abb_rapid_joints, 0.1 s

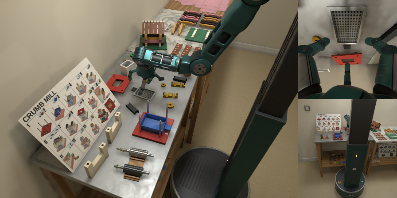R joints -14 16 81 -34 -106 -47, 506 34 923, 34 0 -94, 46 87 17, 102, tips 0 -59 152, 51 30 152, -51 30 152. Torso joints 837. Base. Camera 32 837 1700, 33 -64 -69, -89 -46 0
MoveAbsJ [-14.1,15.9,81.5,-33.7,-105.8,-47.3], vmax, fine, tool0;
g_MoveTo 102.0;
Set_thumb [0.0,-59.4,152.5];
Set_index [51.3,29.6,152.0];
Set_middle [-51.4,29.7,152.4];
Set_torso [837.1];
Set_base [0.0,0.0,0.0];

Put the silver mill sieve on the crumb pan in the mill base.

MoveAbsJ [-14.1,16.0,79.6,-33.4,-104.3,-46.3], vmax, fine, tool0;
g_MoveTo 102.3;
Set_thumb [0.0,-59.1,152.5];
Set_index [51.5,29.8,152.0];
Set_middle [-51.7,29.9,152.3];
